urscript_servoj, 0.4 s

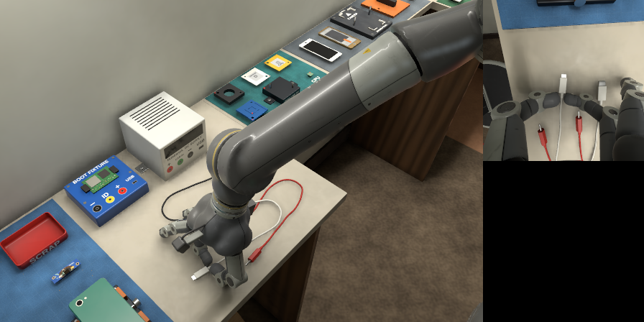R joints 46 55 68 116 132 -52 -100, 566 111 5, 12 20 -97, 98 -20 8, 5, tips 0 -18 157, 30 108 170, 0 11 160, -30 119 161. Torso joints 669. Camera 251 394 754, 43 -52 -74, -77 -64 0
servoj([0.8016, 0.9546, 1.1903, 2.0333, 2.2997, -0.9130, -1.7491])
rq_move(246)
set_thumb([0.000, -0.018, 0.157])
set_index([0.030, 0.108, 0.170])
set_middle([0.000, 0.011, 0.160])
set_ring([-0.030, 0.119, 0.161])
set_torso([0.669])

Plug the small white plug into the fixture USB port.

servoj([0.8023, 0.9618, 1.1888, 2.0276, 2.3057, -0.9172, -1.7548])
rq_move(255)
set_thumb([0.000, -0.013, 0.156])
set_index([0.030, 0.100, 0.173])
set_middle([0.000, 0.003, 0.156])
set_ring([-0.030, 0.111, 0.168])
